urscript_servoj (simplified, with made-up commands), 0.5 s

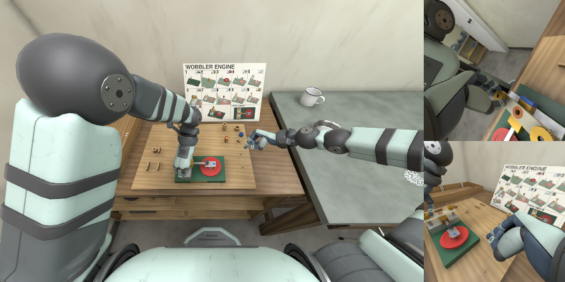R joints 141 53 14 121 -8 -16 -29, 444 -138 140, -25 67 -69, 94 35 0, 0, tips 18 37 68, 14 41 105, 5 37 62, -9 34 56. L joints 142 -14 14 104 -11 -73 -167, 367 104 113, 1 1 -100, 96 -26 0, 17, tips 13 -25 104, 20 -54 105, 5 -54 105, -8 -35 47. Torso joints 750. Base. Head 0 53. Camera 130 -1 595, 60 0 -80, 0 -100 0
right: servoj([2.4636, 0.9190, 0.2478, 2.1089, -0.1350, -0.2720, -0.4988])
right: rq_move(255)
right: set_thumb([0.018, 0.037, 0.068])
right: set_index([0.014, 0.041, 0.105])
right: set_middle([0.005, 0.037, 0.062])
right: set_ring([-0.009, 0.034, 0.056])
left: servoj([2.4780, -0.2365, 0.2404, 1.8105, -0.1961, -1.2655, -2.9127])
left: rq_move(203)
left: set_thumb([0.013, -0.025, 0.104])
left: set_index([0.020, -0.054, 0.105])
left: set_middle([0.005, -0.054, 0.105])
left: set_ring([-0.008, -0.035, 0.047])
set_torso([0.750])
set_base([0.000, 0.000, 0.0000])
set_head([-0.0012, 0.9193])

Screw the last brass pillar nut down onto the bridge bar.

right: servoj([2.4634, 0.9199, 0.2470, 2.1086, -0.1352, -0.2728, -0.4997])
right: set_thumb([0.018, 0.037, 0.067])
right: set_middle([0.005, 0.036, 0.063])
right: set_ring([-0.009, 0.034, 0.055])
left: servoj([2.4805, -0.2335, 0.2441, 1.8155, -0.1954, -1.2613, -2.9053])
left: rq_move(195)
left: set_thumb([0.014, -0.024, 0.105])
left: set_index([0.020, -0.055, 0.105])
left: set_middle([0.005, -0.055, 0.105])
left: set_ring([-0.008, -0.035, 0.048])
set_base([0.000, 0.000, -0.0002])
